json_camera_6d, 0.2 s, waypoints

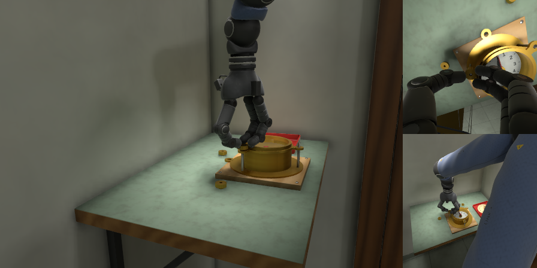R 97 28 713, 3 97 23, 79 -17 58, 14, tips 0 -19 158, 15 19 160, -15 16 161. Base. Camera 279, -3 -97 -23
{"arm": {"position": [0.097, 0.028, 0.713], "rotation": [-0.607, -0.166, 0.777, 0.794, -0.165, 0.585], "gripper": 0.014, "thumb": [0.000, -0.019, 0.158], "index": [0.015, 0.019, 0.160], "middle": [-0.015, 0.016, 0.161]}, "base": [0.000, 0.000, 0.000]}

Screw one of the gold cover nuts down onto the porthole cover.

{"arm": {"position": [0.097, 0.028, 0.713], "rotation": [-0.206, -0.220, 0.954, 0.978, -0.076, 0.194], "gripper": 0.000, "thumb": [0.000, -0.009, 0.153], "index": [0.015, 0.009, 0.156], "middle": [-0.015, 0.007, 0.155]}, "base": [0.000, 0.000, 0.000]}
